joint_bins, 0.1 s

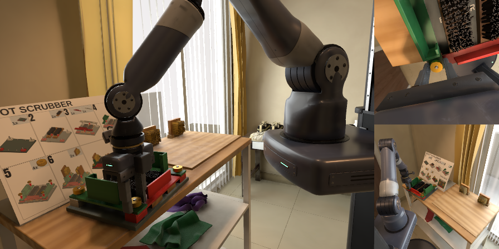R joints -14 54 85 -1 41 -135, 523 114 52, 0 -1 -100, -50 -86 1, 36. Torso joints 536. Base. Camera 417 587 314, -4 -98 -20, -100 5 -6

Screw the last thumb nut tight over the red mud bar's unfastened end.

128 128 128 128 128 123 83 128 128 128 128
